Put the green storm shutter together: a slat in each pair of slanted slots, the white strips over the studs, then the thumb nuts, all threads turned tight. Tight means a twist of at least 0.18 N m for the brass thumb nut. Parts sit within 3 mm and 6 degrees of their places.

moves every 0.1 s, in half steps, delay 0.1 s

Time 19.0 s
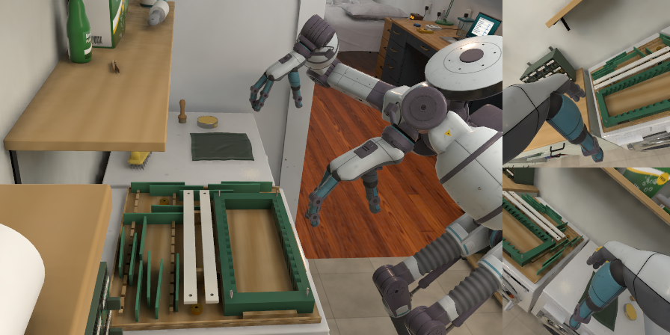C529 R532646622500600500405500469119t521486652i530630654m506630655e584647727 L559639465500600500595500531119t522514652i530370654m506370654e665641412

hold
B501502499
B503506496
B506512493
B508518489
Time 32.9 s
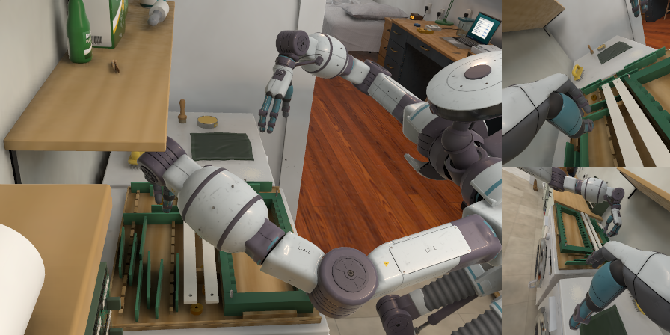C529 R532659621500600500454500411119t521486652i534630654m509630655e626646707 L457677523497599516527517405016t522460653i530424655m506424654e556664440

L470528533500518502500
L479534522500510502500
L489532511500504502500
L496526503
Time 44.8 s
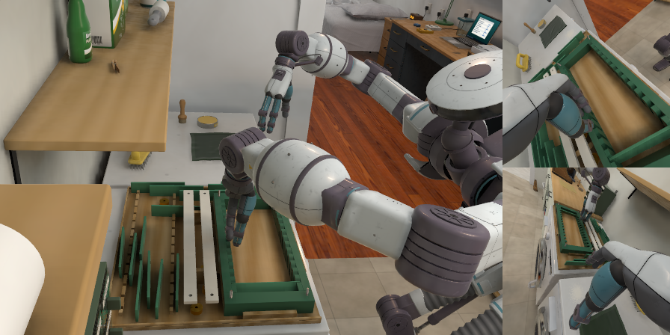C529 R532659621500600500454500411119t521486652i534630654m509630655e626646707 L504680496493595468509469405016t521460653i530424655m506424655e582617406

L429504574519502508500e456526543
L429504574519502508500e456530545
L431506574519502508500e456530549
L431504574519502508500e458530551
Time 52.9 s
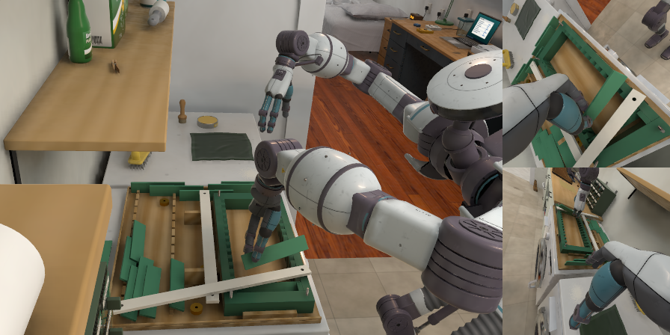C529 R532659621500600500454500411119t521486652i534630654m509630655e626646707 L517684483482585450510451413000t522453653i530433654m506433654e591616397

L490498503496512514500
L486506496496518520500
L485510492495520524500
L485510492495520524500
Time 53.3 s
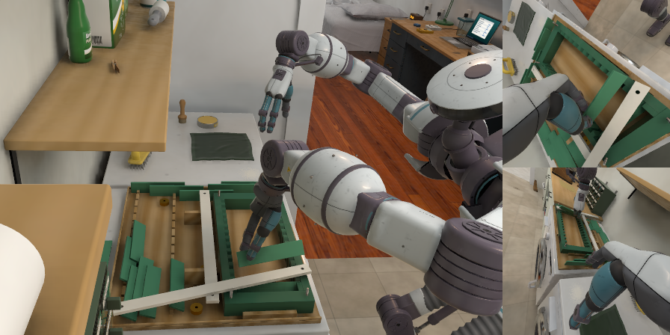C529 R532659621500600500454500411119t521486652i534630654m509630655e626646707 L514684483467580450507449414000t521453653i530433654m506432654e592616396

L489508495496516518500
L492506497499512512500
L496502500499506506500
hold
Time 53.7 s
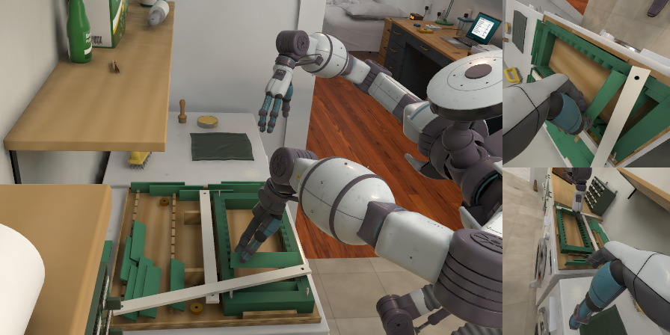C529 R532659621500600500454500411119t521486652i534630654m509630655e626646707 L511685482453574453504448415000t521453653i530433654m506432654e595619393

L500500500
Le502494500
hold
hold
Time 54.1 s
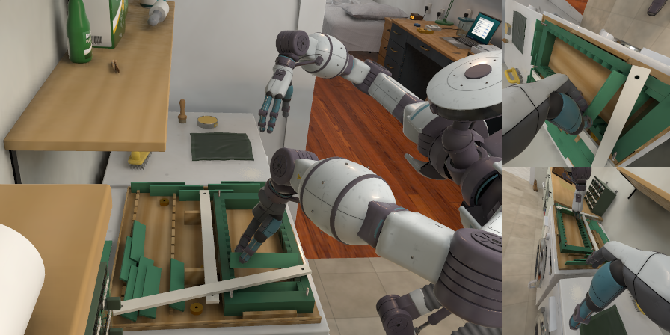C529 R532659621500600500454500411119t521486652i534630654m509630655e626646707 L511685482453574453504448415000t521453653i530433654m506432654e595619393

hold
L500502498500500502500
L498504498502502504500
L498508496
L501508494
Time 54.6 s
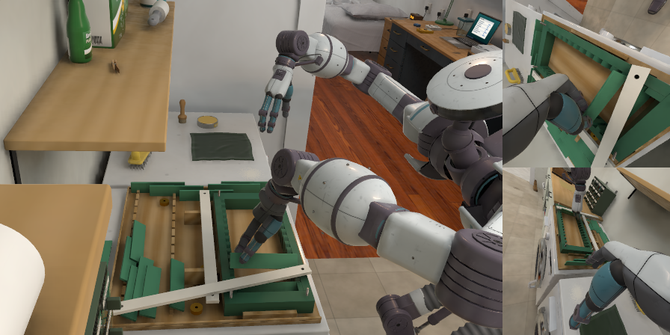C529 R532659621500600500454500411119t521486652i534630654m509630655e626646707 L511686482451574453504448414000t521453653i530433654m506432654e596619392

L503508494
L505508495
L504506497
L502506496500498498500
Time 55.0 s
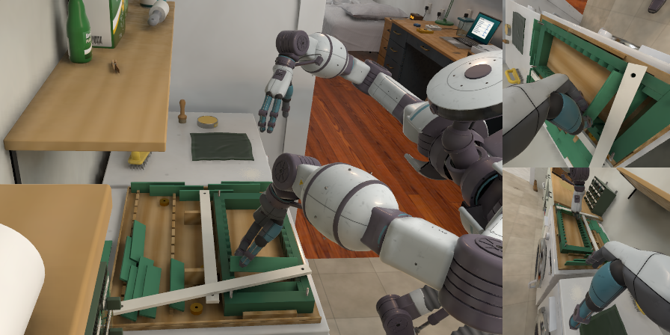C529 R532659621500600500454500411119t521486652i534630654m509630655e626646707 L511687481451574454504449414000t521453653i530433654m506432654e597620391

L501508494500498496500
L499510494500498496500
L497508494500498496500
L497504496500498496500
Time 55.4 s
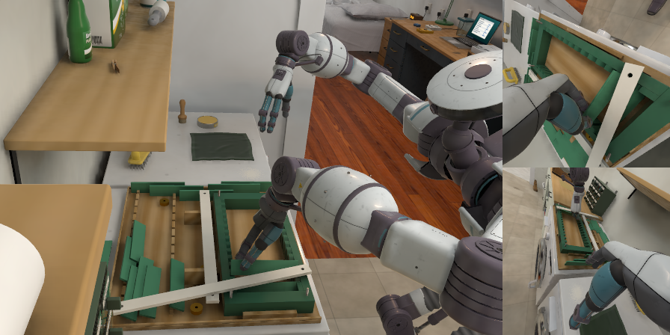C529 R532659621500600500454500411119t521486652i534630654m509630655e626646707 L512689479453575453504449414000t521453653i530433654m506432655e597621391

L498502498500498498500
hold
hold
Lt497486495i500510496m500505498
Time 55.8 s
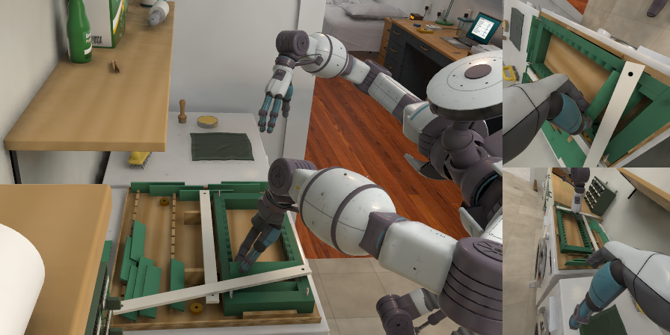C529 R532659621500600500454500411119t521486652i534630654m509630655e626646707 L511690479455576453505449414000t521453653i530433654m506432655e597621391

Lt499497499i500502499m500501499
Lt500501500i500499500m500499500
hold
Lt500501500i500499500m500499500
hold
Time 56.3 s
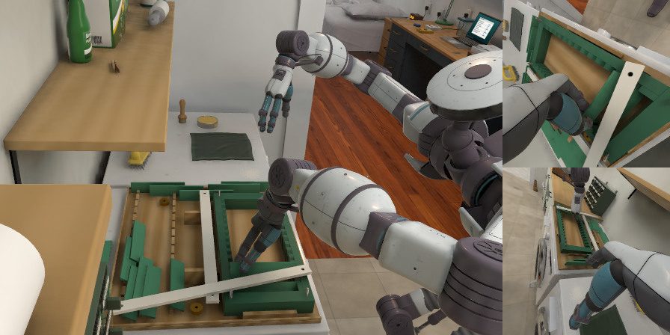C529 R532659621500600500454500411119t521486652i534630654m509630655e626646707 L511690479455576453505449414004t521455653i530431655m506431655e597621391

Lt500503500i500497500m500496500
Lt500506500i500493500m500493500
Li500494500
Lt500503500
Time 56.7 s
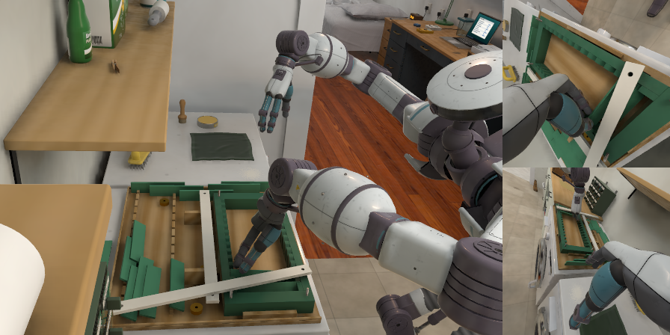C529 R532659621500600500454500411119t521486652i534630654m509630655e626646707 L511690479455576453505449414012t521459653i530426655m506426655e597621391

hold
Lt500499500
L500494504
L499478512
L498462518e492478513
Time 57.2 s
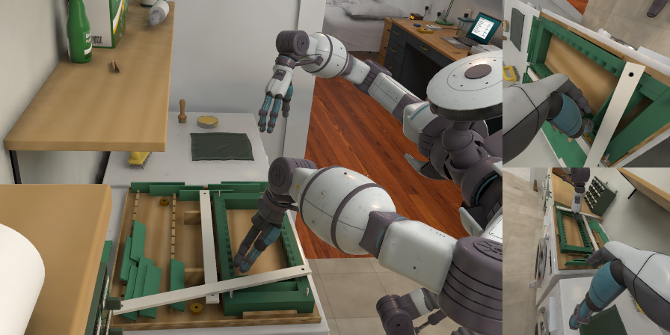C529 R532659621500600500454500411119t521486652i534630654m509630655e626646707 L511689479455576453504449414016t521460653i530424655m506423655e597621391

L498456514e497474512
L499462508e499480508
L498480502
hold
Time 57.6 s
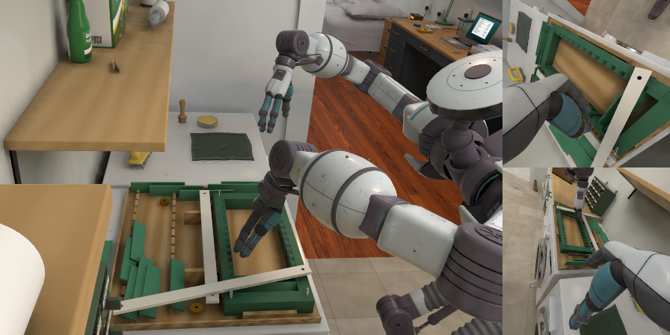C529 R532659621500600500454500411119t521486652i534630654m509630655e626646707 L511680482454575453504449414016t521460653i530424655m506423655e596616393

L500502498
L500500500
hold
hold
L491500505504494500500
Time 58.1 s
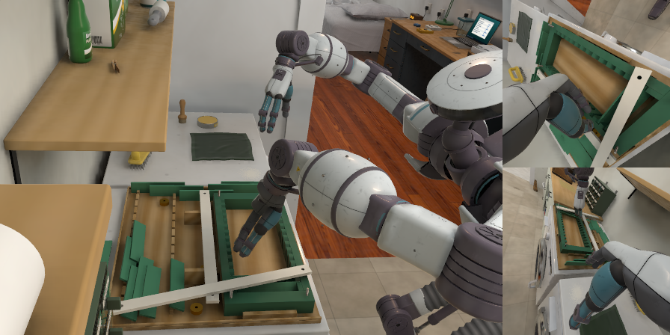C529 R532659621500600500454500411119t521486652i534630654m509630655e626646707 L511680482455576453504449414016t521460653i530424655m506423655e596616393

L481500510506488501500
L470502514510480501500
L461502521514474504500
L455500523516470504500e475498521
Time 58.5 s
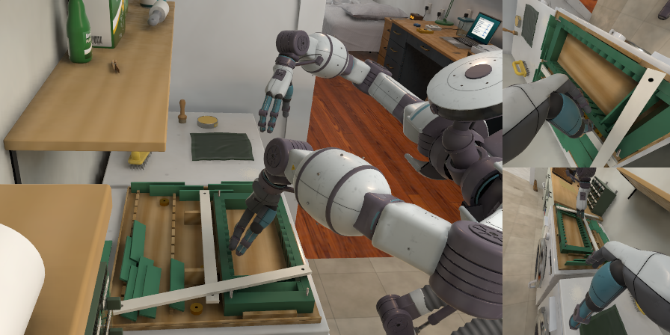C529 R532659621500600500454500411119t521486652i534630654m509630655e626646707 L507680484459578452512453413016t521460653i530424655m506423655e593617395

L453498524518468504500e475496523
L453498524518468504500
L455500525518468504500
L453500522517468506500
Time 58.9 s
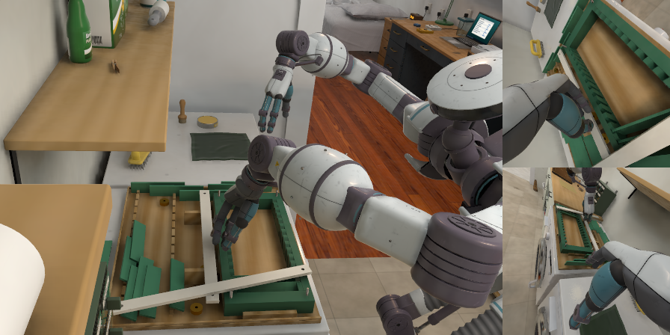C529 R532659621500600500454500411119t521486652i534630654m509630655e626646707 L498680489468583454534464413016t521460653i530424655m506423655e587617401

L453500522517468506500
L453500522517468506500e477502523
L453500524517468506500e477498525
L455500523518468504500
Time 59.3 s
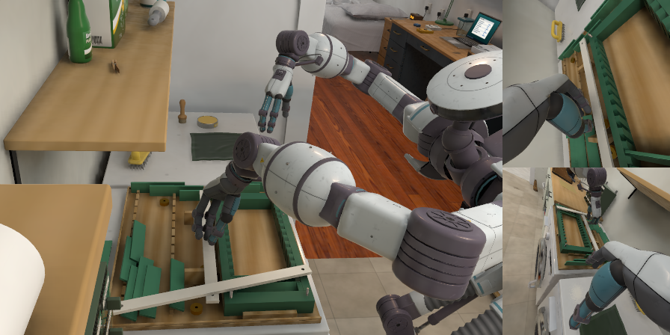C529 R532659621500600500454500411119t521486652i534630654m509630655e626646707 L488681494477588458556477421016t521460653i530424655m506423655e582618406

L455500525518468504500
L453502522518468504500
L453500522517468506500
L455500521515468506500e476504529
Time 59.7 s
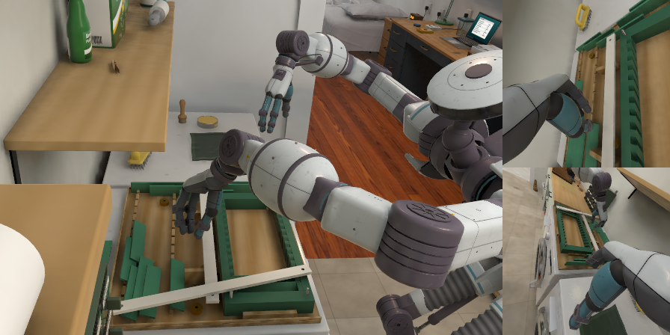C529 R532659621500600500454500411119t521486652i534630654m509630655e626646707 L478681500485592465575488435016t521460653i530424655m506423655e576619412

L455500523515468506500e476502531
L455500523517468506500e478502530
L455500523518468504500
L455502521516468504500
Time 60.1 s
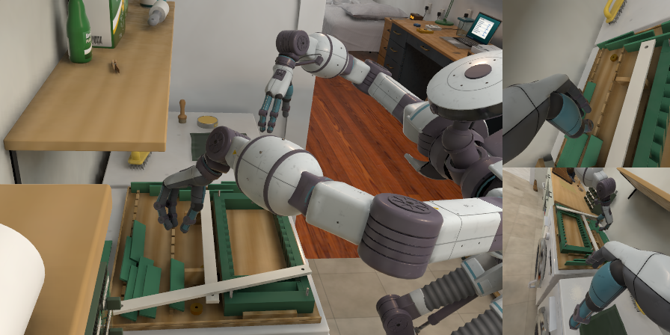C529 R532659621500600500453500411119t521486652i534630654m509630655e626646707 L468681505489596474589498455016t521460653i530424655m506423655e571620419

L455500523515468506500
L455502523517468506500
L455500523517468506500
L455500521515468506500e480506536
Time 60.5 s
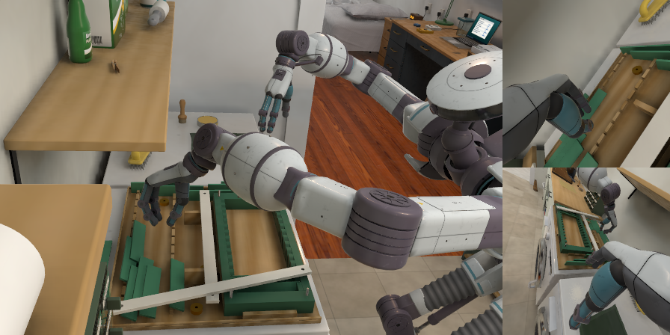C529 R532659621500600500454500411119t521486652i534630654m509630655e626646707 L458681510492599485597504478016t521460653i530424655m506423655e565623426

L457504521516468504500e477506542
L461506519516470504500e480510536
L468514516516472504500e482516530
L476522511509482505500e487514521
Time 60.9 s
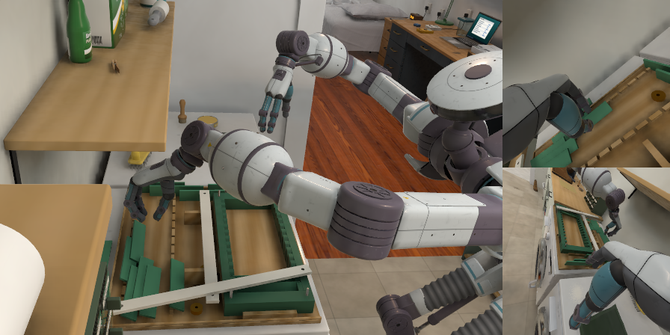C529 R532659621500600500454500411119t521486652i534630654m509630655e626646707 L449682515493600495600508503016t521460653i530424655m506423655e560625435

L487538506
L494524503
L498508502500500500500
hold
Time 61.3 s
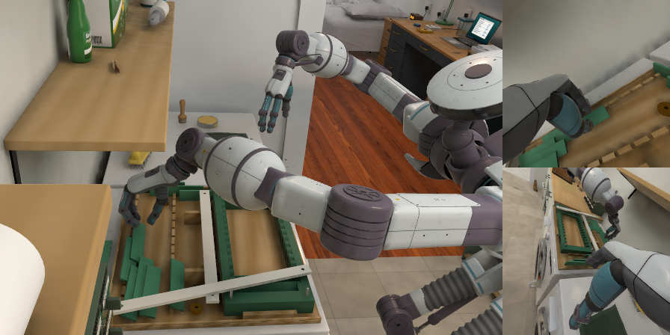C529 R532659621500600500454500411119t521486652i534630654m509630655e626646707 L445688517491600499599509511016t521460653i530424655m506423655e558628438

L502500500
hold
hold
hold
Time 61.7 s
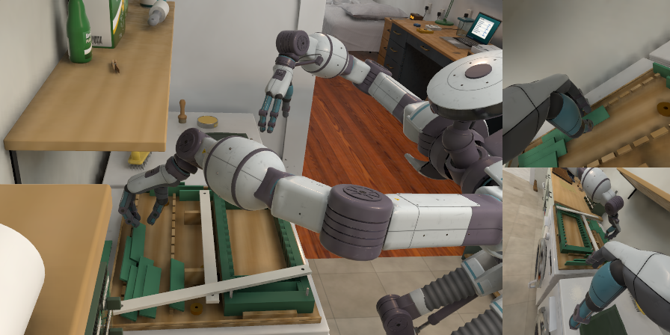C529 R532659621500600500454500411119t521486652i534630654m509630655e626646707 L445688517491600499599509511016t521460653i530424655m506423655e558628438

L500498500
L500488500500508502500
L500476502498518502500
L501472510496526502500
L498476520496532503500
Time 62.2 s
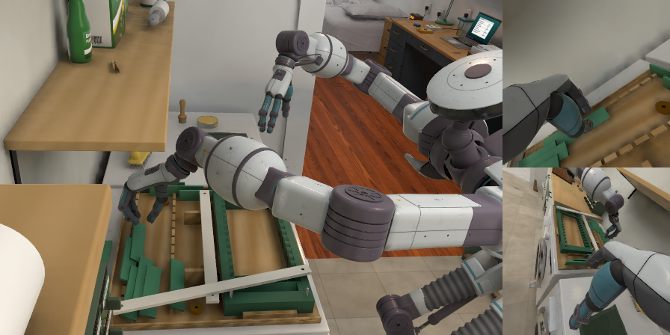C529 R532659621500600500454500411119t521486652i534630654m509630655e626646707 L445685518490599499599510505016t521460653i530424655m506423655e559628437

L494486534498536504500e500502500
L491496541498536504500e495506509
L492500547498536504500e490510517
L492500547498534504500
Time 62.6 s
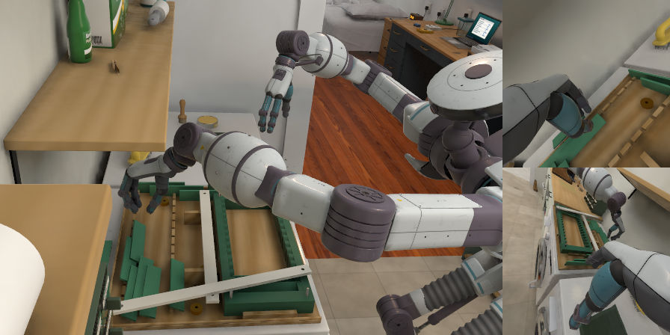C529 R532659621500600500454500411119t521486652i534630654m509630655e626646707 L444682524487599498597512479016t521460653i530424655m506423655e558628437

L492500549496534503500
L490500547496536502500
L492500547498536502500
L492502547498534504500
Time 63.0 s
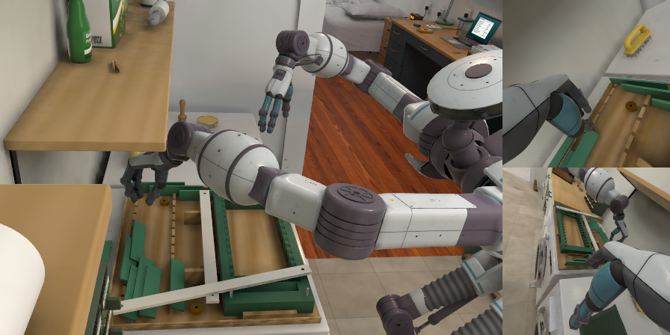C529 R532659621500600500454500411119t521486652i534630654m509630655e626646707 L442681535485599498588513454016t521460653i530424655m506423655e555631443

L492502547498534504500
L492500549498536504500e483520540
L490502547496536503500
L490500547496536503500
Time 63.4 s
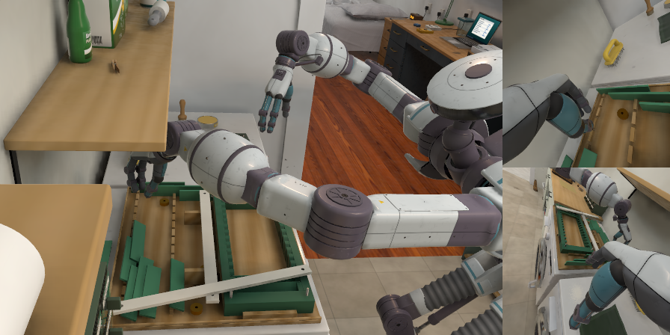C529 R532659621500600500454500411119t521486652i534630654m509630655e626646707 L440682545482598501572513432016t521460653i530424655m506423655e552636450

L492500547498534504500
L490502547496534503500
L490500547496534503500
L492502547496536503500
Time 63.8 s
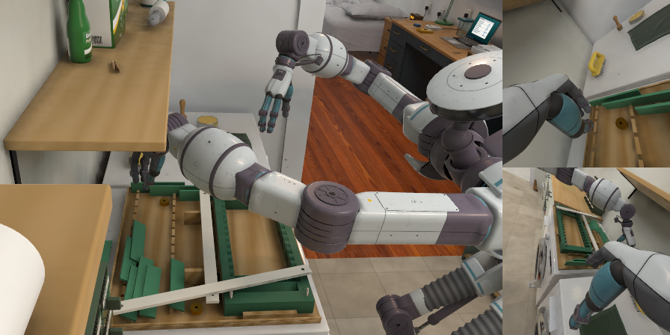C529 R532659621500600500454500411119t521486652i534630654m509630655e626646707 L438682556480598502551512415016t521460653i530424655m506423655e549642462

L490502547496536503500
L490502545496534503500
L493506539496532503500
L494514532496528503500
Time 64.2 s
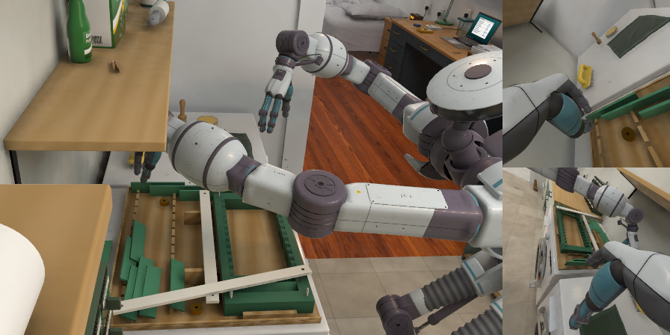C529 R532659621500600500454500411119t521486652i534630654m509630655e626646707 L436682566479598505526511404016t521460653i530424655m506423655e546645481

L497528522498516502500
L498536514498506500500
L498526504
hold
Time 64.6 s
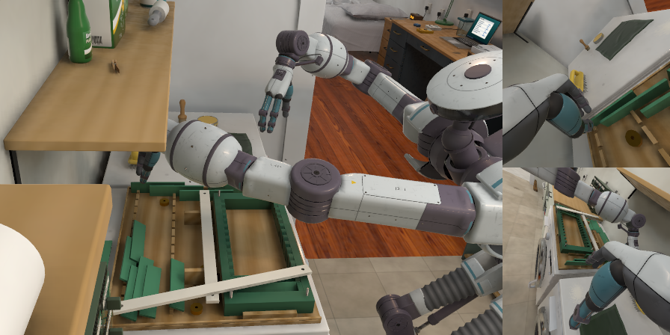C529 R532659621500600500454500411119t521486652i534630654m509630655e626646707 L435687571479597507512509401016t521460653i530424655m506423655e547647494

hold
hold
hold
hold
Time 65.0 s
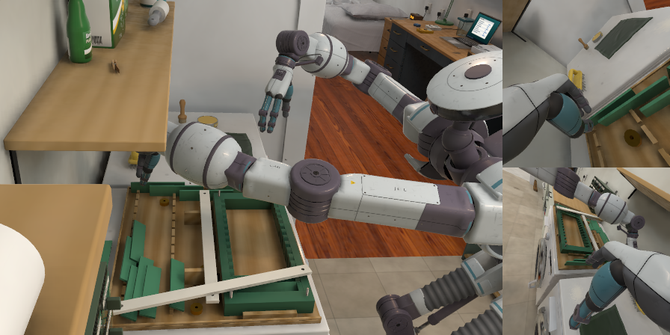C529 R532659621500600500454500411119t521486652i534630654m509630655e626646707 L435688572479597506512509401016t521460653i530424655m506423655e547648495

L500506502
L502512504
L502524502e501508492
L500530500
L500520498
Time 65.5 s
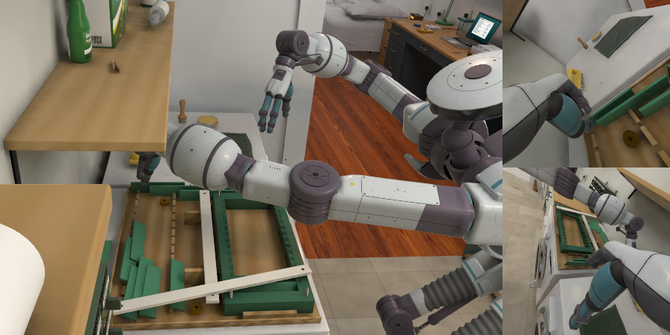C529 R532659621500600500454500411119t521486652i534630654m509630655e626646707 L436691572479597506513509401016t521460653i530424655m506423655e547649494

L500508502
L500500500
hold
Li500502500m500502500
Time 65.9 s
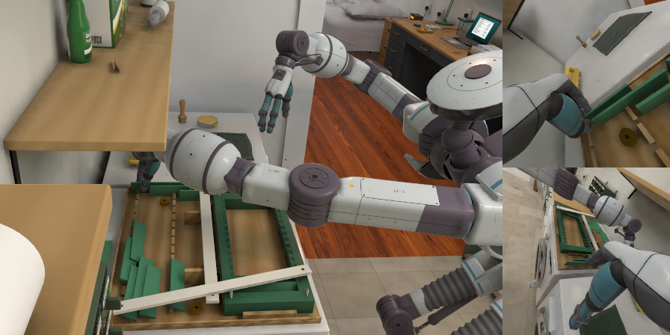C529 R532659621500600500454500411119t521486652i534630654m509630655e626646707 L435694572479597506513509401016t521460653i530424655m506423655e547650494

Lt500496500i500505500m500506499
Li500505500m500506500
Li500505500m500505500
Lt500496500i500506500m500505500
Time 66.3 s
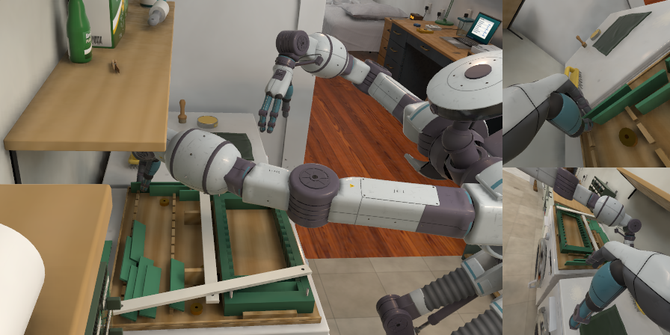C529 R532659621500600500454500411119t521486652i534630654m509630655e626646707 L435694572479597506513509401009t521458653i530428655m506428654e547650494

Li500505500m500505500
Lt500496501i500506500m500505500
Lt501493498i500505498m500502499
Lt502483494i499510495m500504497
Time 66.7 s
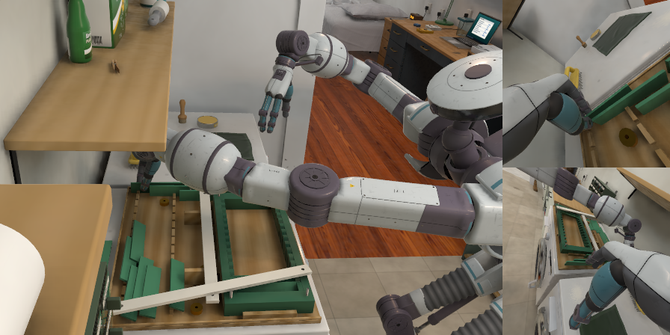C529 R532659621500600500454500411119t521486652i534630654m509630655e626646707 L436694572479597506513509401003t521456654i530432655m506432655e547650494

Lt503475489i499514492m500506495
Lt503477491m500507496
Lt503477491i500517494m501509496
L500494500i500517494
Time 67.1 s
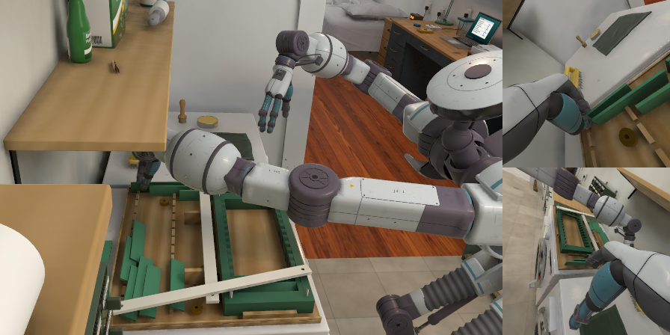C529 R532659621500600500454500411119t521486652i534630654m509630655e626646707 L435694572479597506513509401000t521453652i529433654m506432654e547650494

L500474500
L502448498
L511426489498500502500
L523422475494500501500e499452443
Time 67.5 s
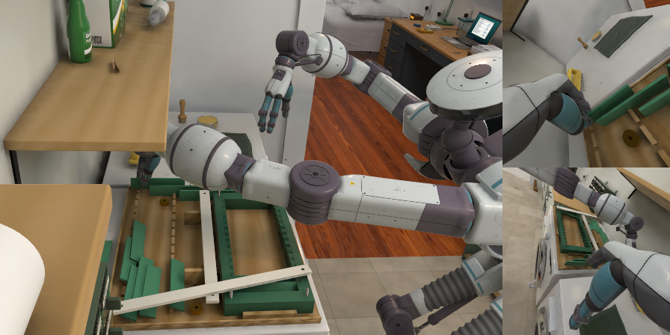C529 R532659621500600500454500411119t521486652i534630654m509630655e626646707 L436688572478597506513509401000t521453653i530433655m507432654e547647494

L542448453490500499500e501462405
L560480437488500497500e507476378
L569500426486500496500e514484371
L572500424486500496500e518480383
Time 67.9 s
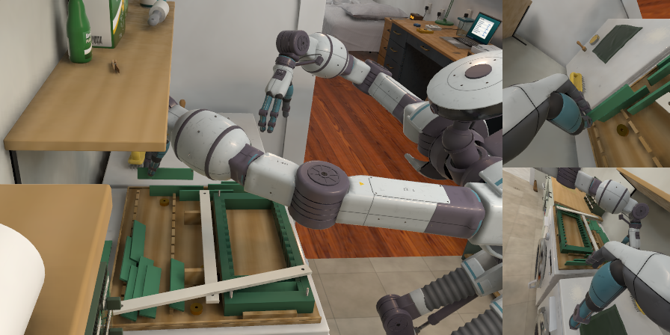C529 R532659621500600500454500411119t521486652i534630654m509630655e626646707 L444677563478598499513502401000t521453653i530433655m507432654e547639475

L574500424486502496500e523480394
L573498426486502496500
L573498426484500496500
L572496424484500496500e534476416
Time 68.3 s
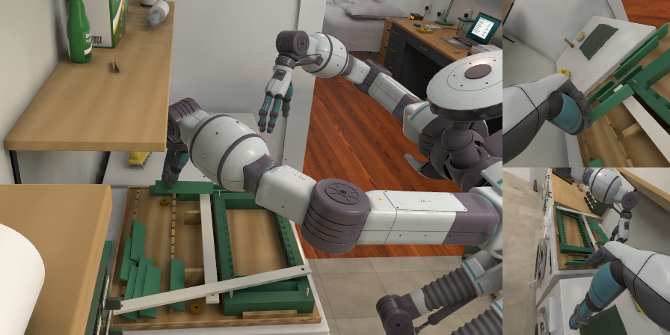C529 R532659621500600500454500411119t521486652i534630654m509630655e626646707 L460677546479597489512491401000t521453653i530433655m507432654e552635450

L572500424484500496500e536474422
L571498426484500496500e539478424
L573498426484502496500e539480430
L572500424484502496500e540482432
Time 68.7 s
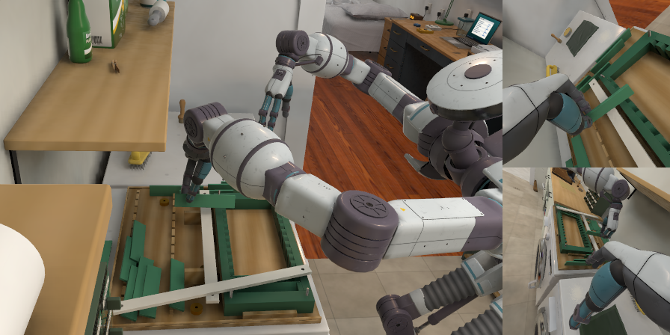C529 R532659621500600500454500411119t521486652i534630654m509630655e626646707 L476676529479595478513480403000t521453653i530433655m507432654e560630432

L572498424484500496500e540482434
L571498426484500496500e543478441
L571498426484500496500e545480443
L571498426484500496500e547484443
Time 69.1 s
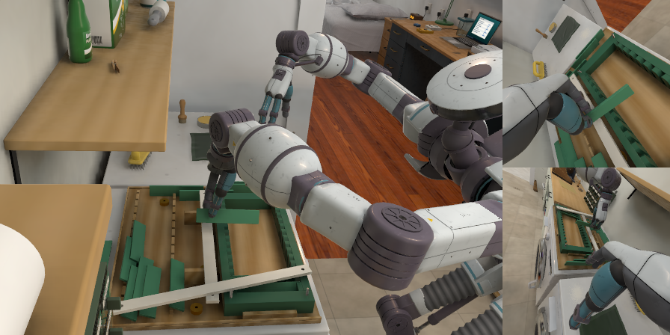C529 R532659621500600500454500411119t521486652i534630654m509630655e626646707 L492676513480592467511469406000t521453653i530433655m507432654e570626417

L571500426484500496500e547488447
L567500428484500496500e549490447
L554518440486500496500e537500460
L534528456488500497500e523504475
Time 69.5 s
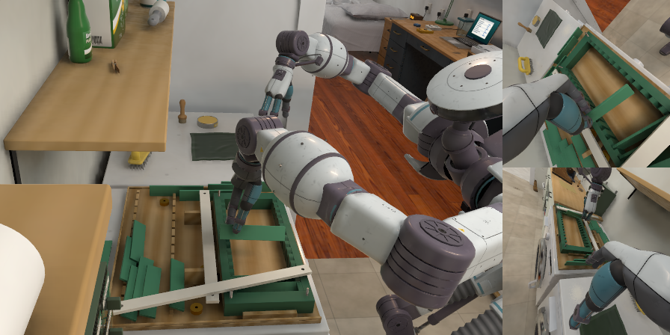C529 R532659621500600500454500411119t521486652i534630654m509630655e626646707 L507676496481588457511458410000t521453653i530433655m507432654e581623405

L515542474488500497500e507506491
L502542486490500497500
L499526494
hold
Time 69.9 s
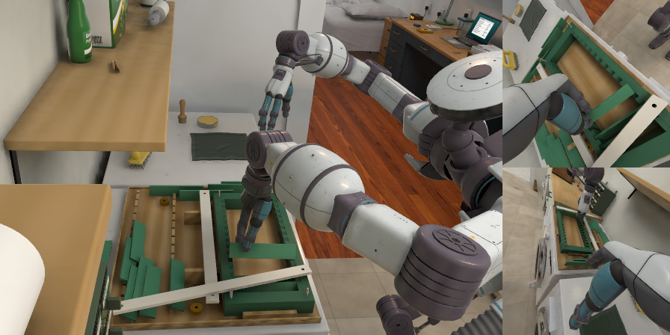C529 R532659621500600500454500411119t521486652i534630654m509630655e626646707 L512683489482585450510451413000t521453653i530433655m507432654e584624401

hold
hold
hold
hold
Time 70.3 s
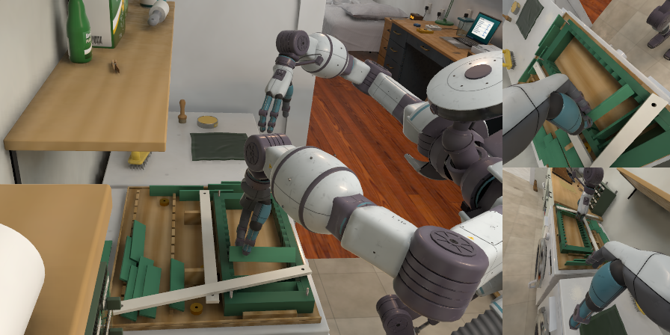C529 R532659621500600500454500411119t521486652i534630654m509630655e626646707 L512684489482585450510451414000t521453653i530433655m507432654e583625401

L500502502
L502504502498500502500
L502506500
L500508496
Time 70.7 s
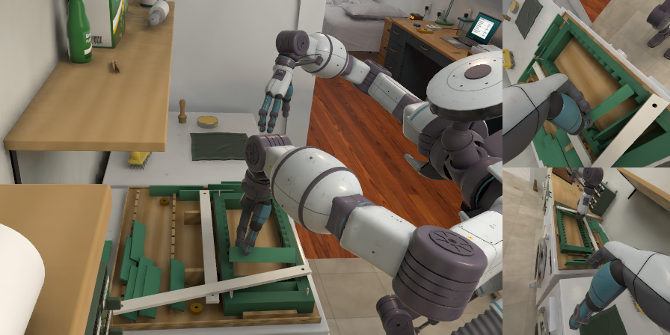C529 R532659621500600500454500411119t521486652i534630654m509630655e626646707 L512685489482584449510450414000t521453653i530433655m507432654e583625402

L503508494
L505508495
L503510492500498498500
L499514490501496494500
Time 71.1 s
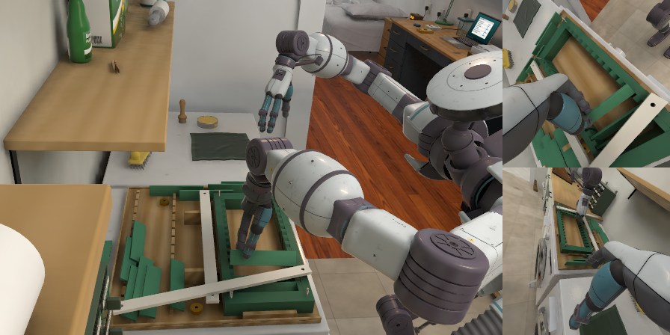C529 R532659621500600500454500411119t521486652i534630654m509630655e626646707 L512686488482584449510450414000t521453653i530433655m507432654e584626401

L500520486501496494500
L500526482500498496500
L500526480
L502524482
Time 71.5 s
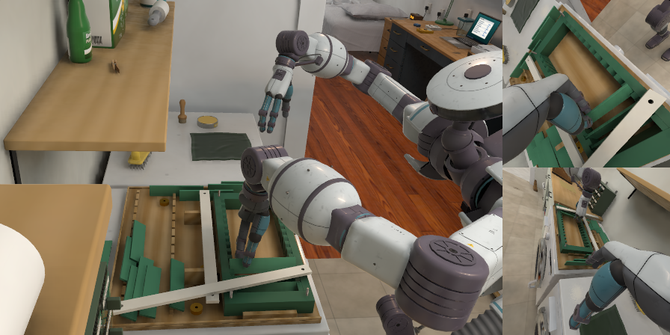C529 R532659621500600500454500411119t521486652i534630654m509630655e626646707 L512691485486585449510450414000t521454653i530434655m507432654e584628400

L501516490
hold
L500500500
hold
Lt503482494i499512495m500507497
